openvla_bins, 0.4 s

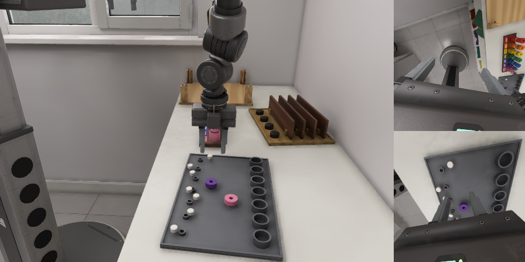R 43 46 811, -1 91 42, 100 3 -5, 45. L -295 -492 1182, 0 91 42, 85 22 -47, 110. Camera 473, 0 -91 -42

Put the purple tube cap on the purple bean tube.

124 172 95 128 128 128 104 128 128 128 128 128 128 255
